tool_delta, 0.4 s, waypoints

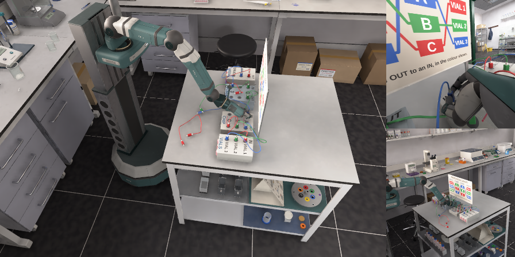R 263 1122 1049, 75 62 23, 37 -10 -92, 0, tips 19 35 105, 19 56 108, 6 45 63. Base. Camera 1173, -4 76 65, 100 5 0

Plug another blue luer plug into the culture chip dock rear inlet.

R499495501501499499501t501515492i503485490m500499501 B500500499
